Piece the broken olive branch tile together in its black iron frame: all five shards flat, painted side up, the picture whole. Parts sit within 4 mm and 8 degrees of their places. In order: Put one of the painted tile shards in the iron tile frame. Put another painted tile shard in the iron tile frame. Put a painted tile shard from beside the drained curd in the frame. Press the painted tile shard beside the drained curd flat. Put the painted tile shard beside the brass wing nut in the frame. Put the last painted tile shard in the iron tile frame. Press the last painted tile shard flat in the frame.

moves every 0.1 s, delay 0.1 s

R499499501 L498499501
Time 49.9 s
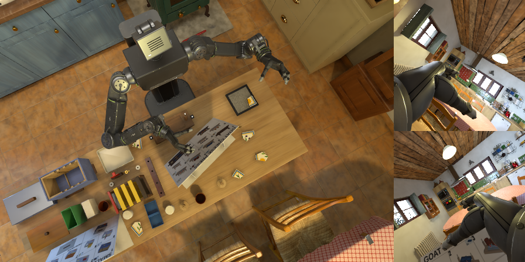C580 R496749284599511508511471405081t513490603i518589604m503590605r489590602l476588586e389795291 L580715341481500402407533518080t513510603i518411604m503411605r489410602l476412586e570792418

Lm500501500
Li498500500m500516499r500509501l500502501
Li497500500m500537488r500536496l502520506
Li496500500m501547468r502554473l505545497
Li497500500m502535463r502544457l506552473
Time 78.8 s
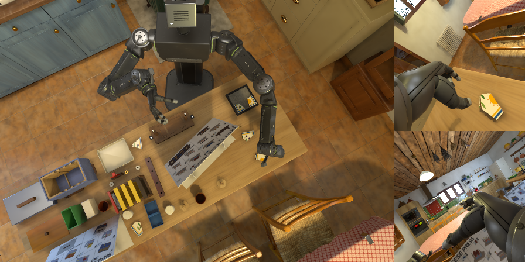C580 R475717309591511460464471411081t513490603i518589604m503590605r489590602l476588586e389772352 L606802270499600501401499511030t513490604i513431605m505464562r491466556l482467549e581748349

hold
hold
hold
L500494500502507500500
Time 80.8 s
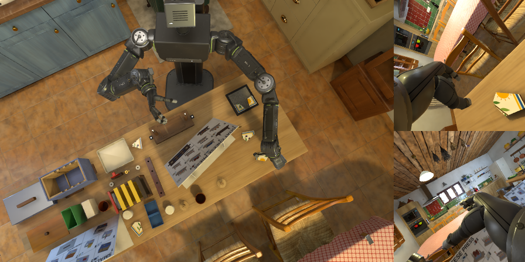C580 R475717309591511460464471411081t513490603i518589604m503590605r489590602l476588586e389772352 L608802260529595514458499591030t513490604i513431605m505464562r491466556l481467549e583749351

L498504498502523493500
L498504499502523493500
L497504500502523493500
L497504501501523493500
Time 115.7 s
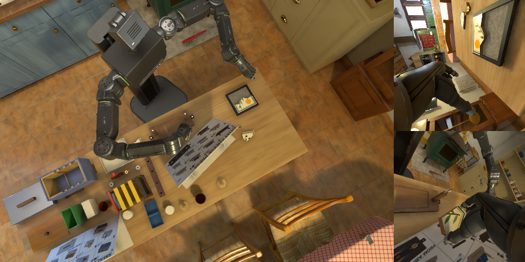C580 R492786302521597493528500596048t513499605i513579606m505538552r491536547l482535543e406749278 L588802392574564520474500597054t512507604i512415605m505464562r492466555l482467550e532767478

B520571486
B521571486
B521570487
B520569487
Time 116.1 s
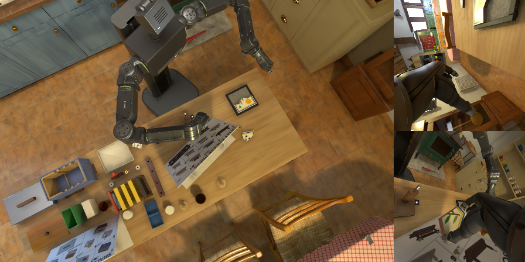C580 R514786316521597492532501595048t513499605i513579606m505538552r491536547l482535543e427749296 L614802403575564517478500597054t512507604i512415605m505464562r492466555l482467550e561767491

B519567487
B519565487
B518562488
Rt499521500 B517558489
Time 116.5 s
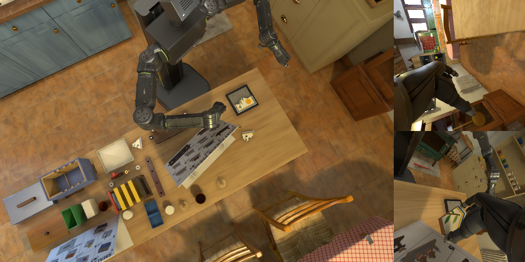C580 R537786330521597492536501593048t513499605i513579606m505538552r491536547l482535543e447749312 L641802413575564514482500598054t512507604i512415605m505464562r492466555l482467550e588767502

B515553490
B514548490
B512542491
B511536493
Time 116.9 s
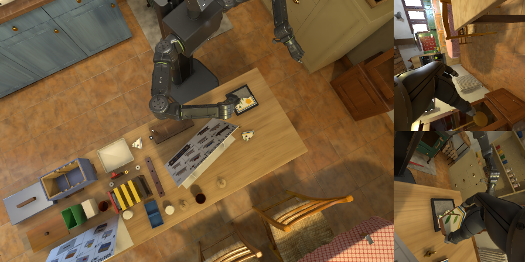C580 R551786338520598491538501592047t512499605i513579606m505538552r491536547l482535543e462749324 L656802418576564512484500599054t512507604i512415605m505464562r492466555l482467550e609767509

B509530494
B507523495
B504516497
B502509499
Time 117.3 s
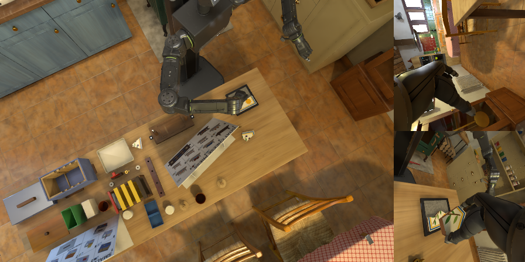C580 R559786342520598491539501592047t512499605i513579606m505538552r491536547l482535543e470749329 L665802420576564511486500599054t512507604i512415605m505464562r492466555l482467550e620767512

hold
hold
hold
hold
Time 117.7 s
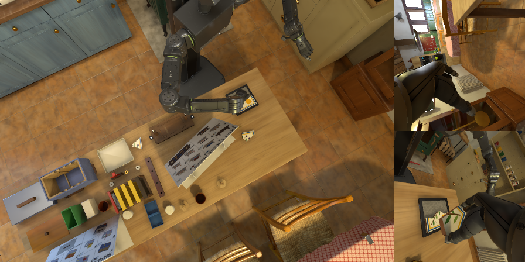C580 R559786342520597491539500592047t512499605i513579606m505538552r491536547l482535543e470749329 L665802420576564511486500599054t512507604i512415605m505464562r492466555l482467550e620767513

Rt502520501
hold
hold
hold
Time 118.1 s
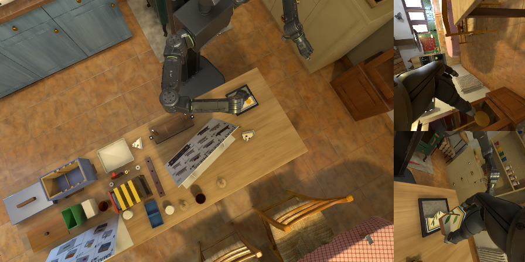C580 R559786342520597491539500592048t513498605i513579606m505538552r491536547l482535543e470749329 L666802421576564511486500599054t512507604i512415605m505464562r492466555l482467550e620767513

R502500507500493500500
R506502514500487500500
R510506522500481500500
R513512526500478500500
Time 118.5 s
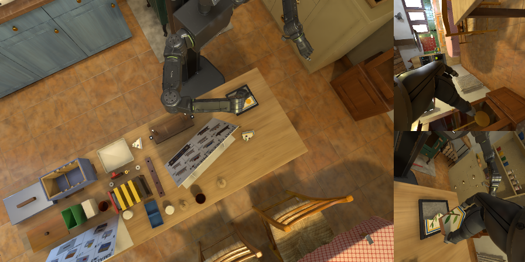C580 R561787346521598493529500596048t513498605i513579606m505538552r491536547l482535543e474750329 L666802420576564511486500599054t512507604i512415605m505464562r492466555l482467550e620767513

R515517530500476500500
R516522532500476500500e535505502
R516527533500476499500e538502504
R516532533500476499500t500521501e540503506
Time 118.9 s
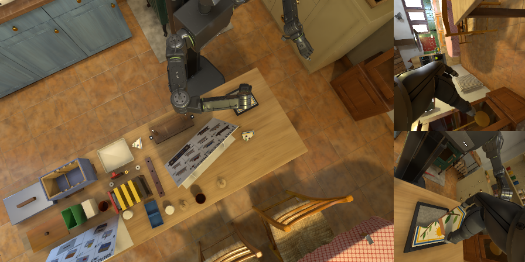C580 R567795357522598500498501600048t513498605i513579606m505538552r491536547l482535543e486751330 L666802420576564511486500599054t512507604i512415605m505464562r492466555l482467550e620767513

R516538533500475499500e543506508
R515543532500476500500e544509510
R514548529500477500500e542516511
R511552524500480500500e537524511
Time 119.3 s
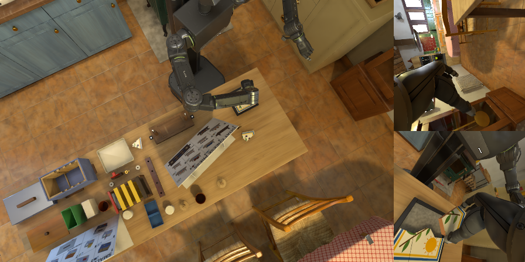C580 R573810367521598506471500596048t513498605i513579606m505538552r491536547l482535543e499754332 L666802421576564511486500599054t512507604i512415605m505464562r492466555l482467550e620767513

R508549517500484499500e529525509
R504543511500489499500
R501528506
R499514503
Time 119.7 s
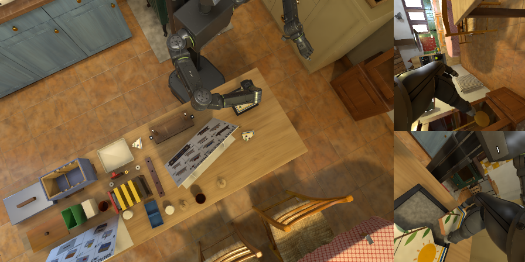C580 R575822371520597509460500592048t513498605i513579606m505538552r491536547l482535543e507762335 L666802421576564511486500599054t512507604i512415605m505464562r492466555l482467550e620767513

R498504501500499500500
hold
hold
R499499500
R501501501500500499500
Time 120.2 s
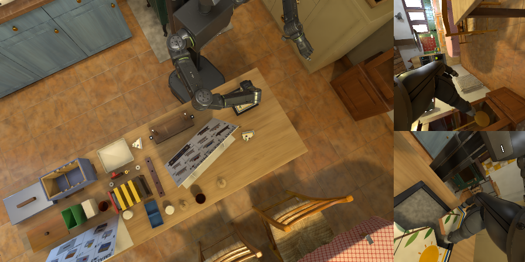C580 R575824371520598509459500591048t513498605i513579606m505538552r491536547l482535543e508762335 L666802421576564511486500599054t512507604i512415605m505464562r492466555l482467550e620767513

R503504503500499498500
R504507504500498497500
R503509503
R501509501
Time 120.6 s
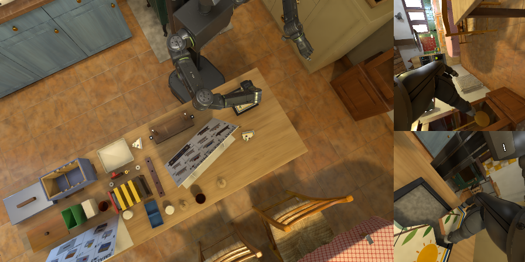C580 R576826372522597509458501591048t513498605i513579606m505538552r491536547l482535543e509764336 L666802421576564511486500599054t512507604i512415605m505464562r492466555l482467550e620767513

R499508500
R498505500
hold
hold
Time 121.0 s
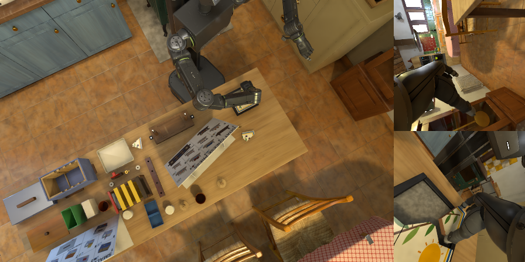C580 R576828372523597510457501590048t513498605i513579606m505538552r491536547l482535543e509765336 L666802421576564511486500599054t512507604i512415605m505464562r492466555l482467550e620767513

Rt499520501i501480501
hold
hold
Rt500510501i500490501
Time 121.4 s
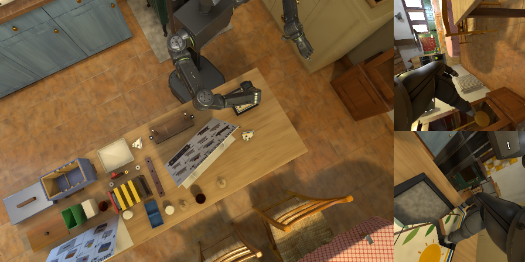C580 R576828372523597510457501590048t512498605i513579606m505538552r491536547l482535543e509765336 L666802421576564511486500599054t512507604i512415605m505464562r492466555l482467550e620767513

Rt501500500i500499500
Rt501499500i500501500
Rt501498500i500501500
Rt500499500i500501500
hold
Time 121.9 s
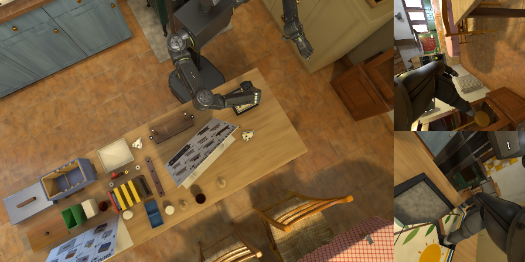C580 R576828372523597510457501590052t513496605i513581606m505538552r491536547l482535543e509765336 L666802421576564511486500599054t512507604i512415605m505464562r492466555l482467550e620767513

Rt500499500i500501500m500499502r500500501l500500501
R499499500t500498500i500502500m500499505r500499503l500499503
R498498500498500499500i500503499r500498506l501497504
R498497501494500497500m500500505l500499503
R497496501490500495500t500499500m500500505r500500503
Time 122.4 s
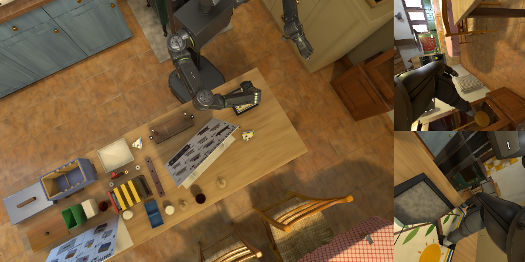C580 R576828372523597507457503590053t513494605i513582606m505537558r491534552l482533546e508765336 L666802421576564511486500599054t512507604i512415605m505464562r492466555l482467550e620767513

R497496501488500494500r500501503l500500501e496482497
R497496500490500495500r500500502l500500501
R499498496
R501499493l501500501
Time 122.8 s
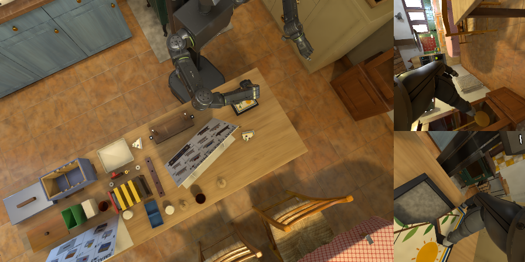C580 R576827372529596496458516589054t513493604i513582606m505537561r491534554l481534548e507760335 L666802421576564511486500599054t512507604i512415605m505464562r492466555l482467550e620767513

R503500491r500500501l501500501
R504500491
R504501491l500500501
R503501493
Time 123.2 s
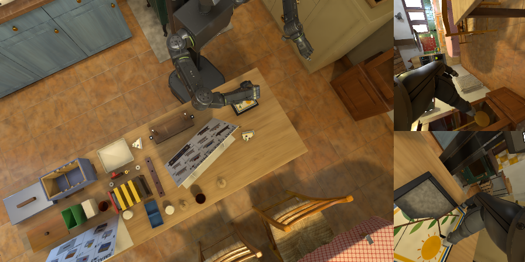C580 R577827369529596496458516589054t513493604i513582606m505537561r491534555l482533549e508760336 L666802421576564511486500599054t512507604i512415605m505464562r492466555l482467550e620767513

R502500494
R501500496i500503499
Ri499502499
R500500498
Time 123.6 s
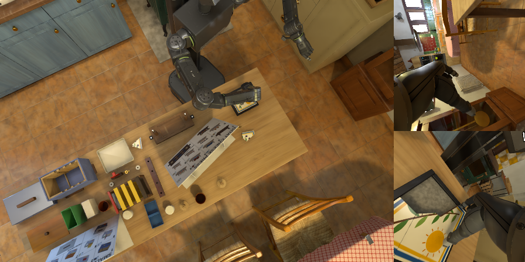C580 R578827367529596496458516589056t513493604i513586605m505537561r491534555l482533549e508761336 L666802421576564511486500599054t512507604i512415605m505464562r492466555l482467550e620767513

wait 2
Ri500499500
R499500500
R497499503i500498501
R495497506499501500500
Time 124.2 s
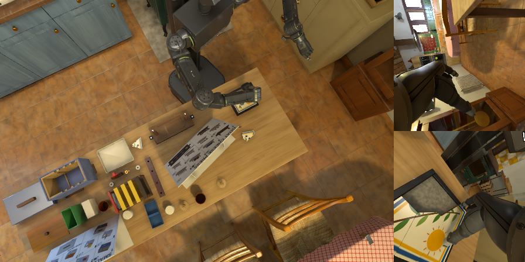C580 R578827368529596496458516589056t513493604i513586605m505537561r491534555l482533549e508761336 L666802421576564511486500599054t512507604i512415605m505464562r492466555l482467550e620767513

R495490505500505500500
R495483501500510500500
R494481495501516499500m500500501l500500501
R492483490502520499500i500501500e479489492
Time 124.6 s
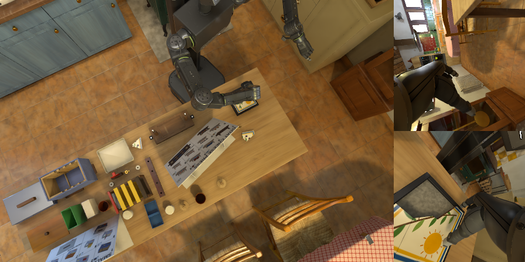C580 R577823368529596493466517593055t513493604i513585605m505537562r491534555l482533549e505759334 L666802421576564511486500599054t512507604i512415605m505464562r492466555l482467550e620767513

R491487486502523498500e474490491
R490489484502525499500l501499500e474490492
R490491483502525498500e472492492
R490492483502525498500e472493493
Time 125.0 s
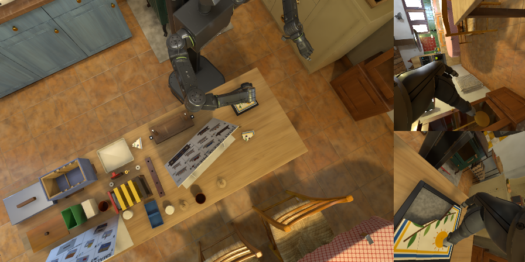C580 R574819362527595487497515599055t513493604i513585605m505537562r491534555l482533550e496755332 L666802421576564511486500599054t512507604i512415605m505464562r492466555l482467550e620767513

R490493482502525498500e473494494
R490493481501525499500e476492496
R490494481501525499500e477491497
R490495481501525498500
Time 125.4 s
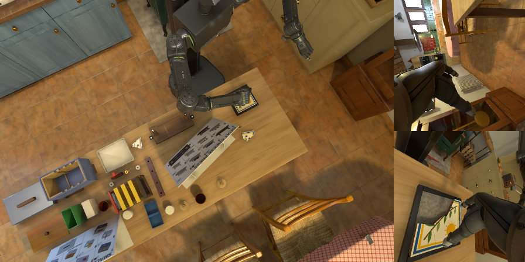C580 R571817356525595481522514597055t513493604i513585605m505537562r491534555l482532550e488752330 L666802420576564511486500599054t512507604i512415605m505464562r492466555l482467550e620767513

R491495481501525498500
R492495481501525498500
R492496481501525498500
R493496480500525498500
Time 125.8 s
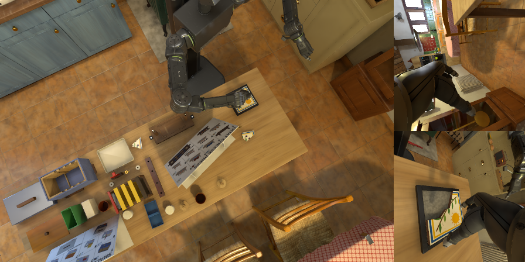C580 R569816350521595476549512587055t513493604i513585605m505537562r491534555l482532550e480750329 L666802421576564511486500599054t512507604i512415605m505464562r492466555l482467550e620767513

R494497481500525498500e486489501
R495496481500525498500e490486502
R496497481500524498500e494484503
R497497480500525498500e496486503
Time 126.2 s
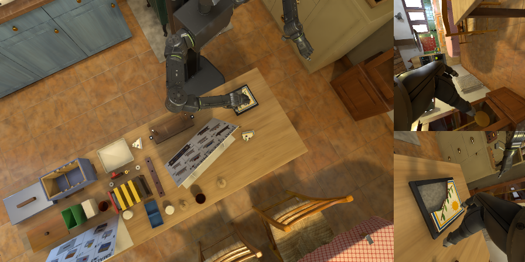C580 R567815343515595471571510569055t513493604i513585605m505537562r491534555l482532550e476746330 L666802420576564511486500599054t512507604i512415605m505464562r492466555l482467550e620767513

R498498480499525498500e494495501
R499498480499525498500e496500500
R500498480499525497500
R501499480499525497500
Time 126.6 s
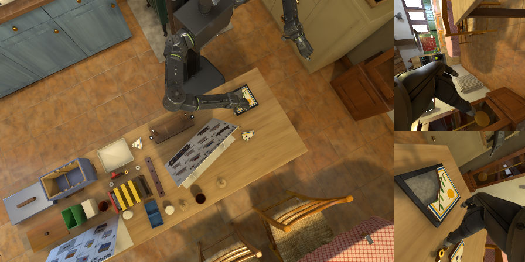C580 R567815335507594467590508543055t513493604i513585605m505537562r491534555l482532550e475744330 L666802420576564511486500599054t512507604i512415605m505464562r492466555l482467550e620768513

R502499480499525498500
R503499481498525498500
R504499481498525498500
R505500481498525498500
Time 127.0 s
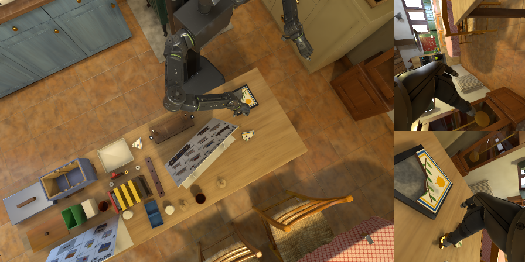C580 R568815328499593464598507516055t513493604i513585605m505537562r491534555l482532550e476745330 L666802420576564511486500599054t512507604i512415605m505464562r492466555l482467550e620768513

R505501480498525498500
R506501480498525498500
R507501480498526498500
R508502481498526499500e522503501
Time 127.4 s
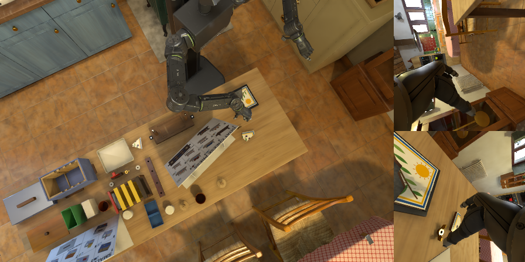C580 R570815323491593464599506491055t513493604i513585605m505537562r491534555l482532550e480747330 L666802420576564511486500599054t512507604i512415605m505464562r492466555l482467550e620768513

R509502481498525499500e525502502
R510503481498525499500e527502503
R510503481497525499500e529503504
R511503482497525499500
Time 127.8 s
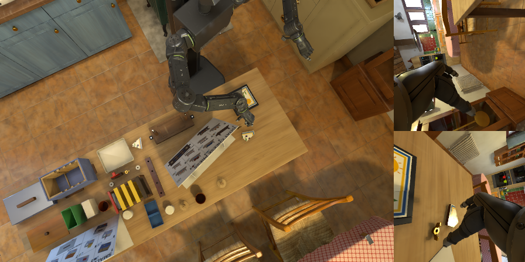C580 R573816315481592467591504459055t513493604i513585605m505537562r491534555l482532550e488747331 L666802420576564511486500599054t512507604i512415605m505464562r492466555l482467550e620767513

R511504482497525499500
R511505482497525500500
R511505482498525500500
R511506483498525500500e537505512
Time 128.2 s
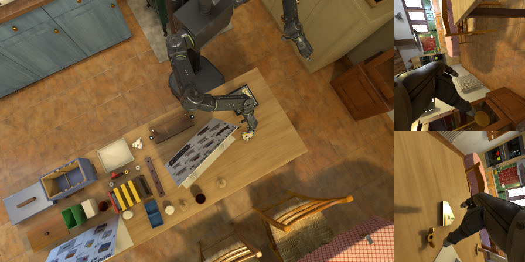C580 R577818310473592471578503438055t513493604i513585605m505537562r491534555l482532550e498750333 L666802421576564511486500599054t512507604i512415605m505464562r492466555l482467550e620767513

R510507483497525500500e538505514
R510509484497525500500
R509511486497525500500
R507512489498523500500
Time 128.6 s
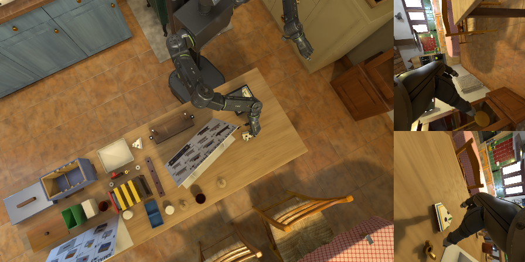C580 R580821304465591478554501416055t513493604i513585605m505537562r491534555l482532550e510752337 L666802421576564511486500599054t512507604i512415605m505464562r492466555l482467550e620767513

R504510493498516500500
R501506497499509500500
hold
hold
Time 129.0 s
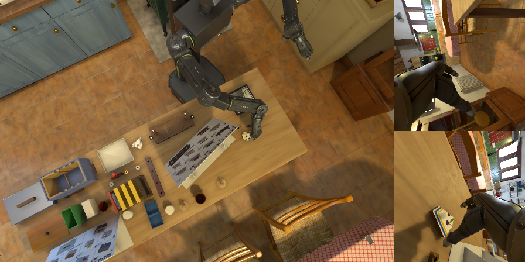C580 R581823303462591481544500410055t513493604i513585605m505537562r491534555l482532550e516756340 L666802421576564511486500599054t512507604i512415605m505464562r492466555l482467550e620767513

hold
hold
R498505500t500505500i500496500
R497512499i500496500
R496517499t500505500i500497500
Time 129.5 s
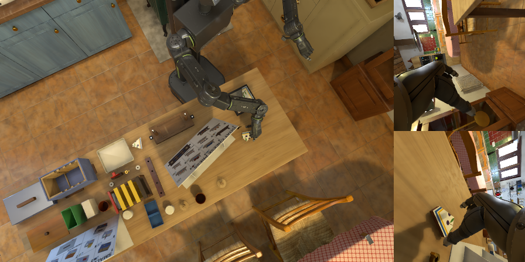C580 R581826303462591481544500410048t513498605i513579607m505537562r491534555l482532550e516757340 L666802421576564511486500599054t512507604i512415605m505464562r492466555l482467550e620767513

R496519499t500504500i500501499
R497518499
R498517499i500504499
R498513500t500505501i500502500
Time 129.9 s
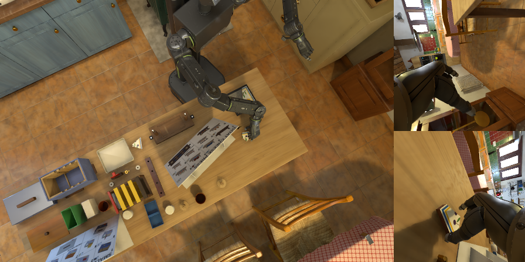C580 R581832302462591481544500410044t513501605i513578607m505537562r491534555l482532550e516761340 L666802421576564511486500599054t512507604i512415605m505464562r492466555l482467550e620767513

R498509500t500501500i500506498
Ri500503499
Ri500501499
Ri500497500
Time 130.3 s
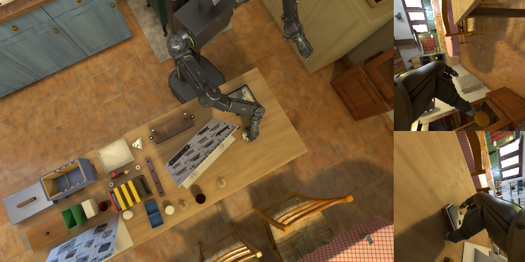C580 R580834302462591481544500410044t513502605i513580606m505537562r491534555l482532550e517762340 L666802421576564511486500599054t512507604i512415605m505464562r492466555l482467550e620767513

hold
Rt500502500i500499500
Rt500511500i500491501m500500498r500500498l500501499
Rt500504500i500497500m500499500r501500500l500500501
Rt500507500i500493499r500500501l500500501
Rt500508500i500495499m500500501r500500501l500500501
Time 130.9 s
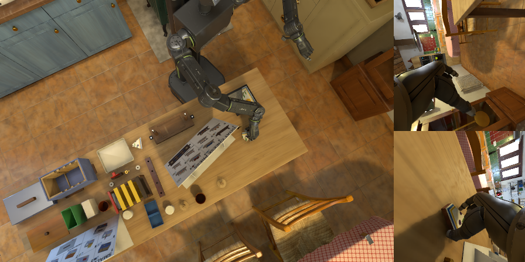C580 R580834302462591481544500410034t513508605i513573606m505537562r492534555l482533550e517762340 L666802421576564511486500599054t512507604i512415605m505464562r492466555l482467550e620767513

Ri500492499
Rt500505500i500489500
Rt500500499i500497500
Rt500509498i501490499m500500498r500500498l500500498
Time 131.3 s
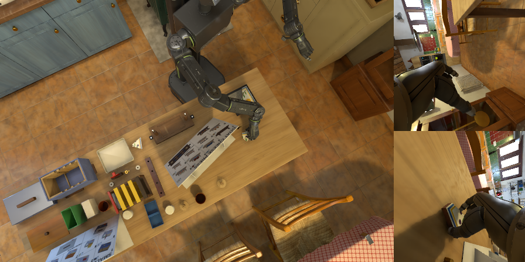C580 R580833302462591481544500410027t513512605i513567606m505537562r492534556l482533550e517762340 L666802421576564511486500599054t512507604i512415605m505464562r492466555l482467550e620767513

Rt501519496i502484497m500500497
R499495501t501521495i502481496r500500497l501500498
R499487501500499500500t501523495i502479495m500500497l501500498
R498477503500496500500r500500498e495483497
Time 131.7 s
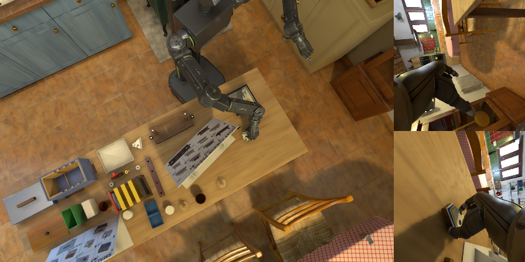C580 R580833302462591481545500410025t513514604i513566605m505537559r492534553l482533548e516761340 L666802421576564511486500599054t512507604i512415605m505464562r492466555l482467550e620767513

R496467506500491500500m500500497r500500498l500500498
R494460511500486500500t502522495i502479495r500500498l500500498
R491457517500482500500
R490459522500478500500m500500498r500500498l500501498
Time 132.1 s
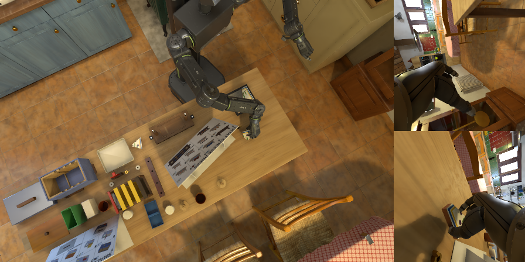C580 R580823304465591477554500416024t513514604i513566605m505537556r492534551l482533546e510752337 L666802421576564511486500599054t512507604i512415605m505464562r492466555l482467550e620767513

R489464525500476500500
R488471527501476500500e467476492
R487477528501476501500m500501498r500501498l500501499e470480494
R487482529501476501500e471484495
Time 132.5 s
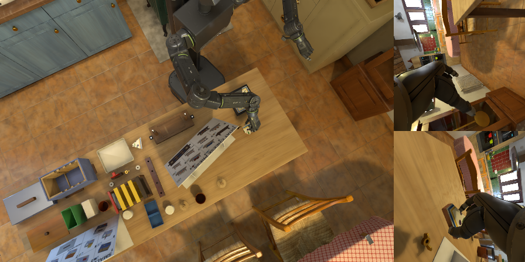C580 R577811312472591468574499433025t513514604i513566605m506537555r492534549l482534544e499744334 L666802421576564511486500599054t512507604i512415605m505464562r492466555l482467550e620767513

R487487529501475501500e472489495
R487491529501475500500e471492495
R487494529500475500500
R487497530500476500500r499501499l500500499
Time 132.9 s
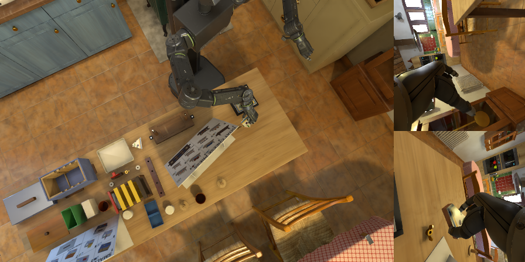C580 R573807321481591462590500456025t513514604i513566605m506538553r492535548l482535543e489740332 L666802421576564511486500599054t512507604i512415605m505464562r492466555l482467550e620767513

R487499530500476500500
R487499530501475500500
R487500529501475500500
R487500529501475500500
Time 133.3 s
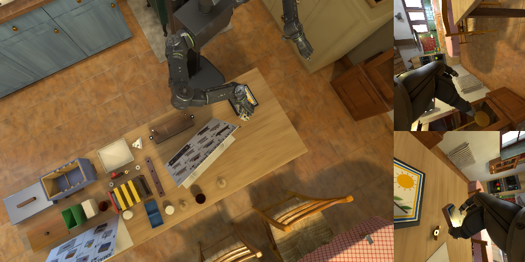C580 R570807331493590458598500482025t513514604i513566605m506538553r491535547l482535543e481741331 L666802421576564511486500599054t512507604i512415605m505464562r492466555l482467550e620767513

R487500529501475500500e480498500
R487501529501475500500
R487503529501475500500
R487506528500475500500
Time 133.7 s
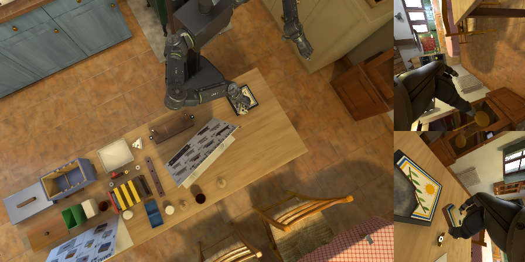C580 R566807340505591458599500511025t513514604i513566605m506538553r491535547l482535543e474740331 L666802420576564511486500599054t512507604i512415605m505464562r492466555l482467550e620767513

R487508528500475500500
R488511527500475500500
R488514527501476500500e489510498
R488519526501476500500e493513498
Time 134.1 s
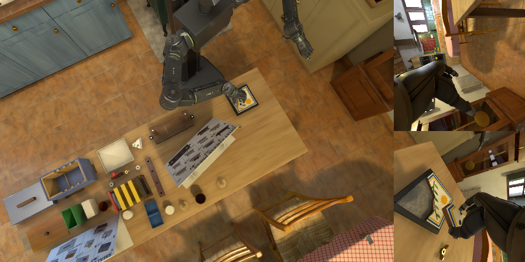C580 R563811350517590461591500541025t513514604i513566605m506538553r491535547l482535543e470742331 L666802420576564511486500599054t512507604i512415605m505464562r492466555l482467550e620767513

R488524524501476500500e495517497
R490529521500477500500e498518496
R492533516500479500500e502518496
R494529511500484500500e504516497
